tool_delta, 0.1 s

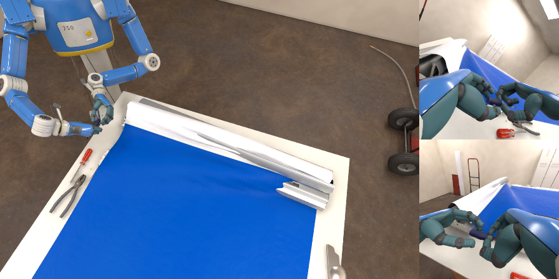R -481 1060 700, 19 79 58, 95 1 -31, 2, tips 18 34 106, 18 57 108, 6 44 67. L -473 1047 731, -24 19 -95, -97 0 25, 31, tips 15 -24 125, 24 -70 125, 6 -70 125. Base. Camera 1161, 3 85 52, 100 -4 0

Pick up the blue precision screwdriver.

R500500500500500500498t500501499i501497499m500500500 L499499499500500500501t500501499i500500500m500500500 B500500500
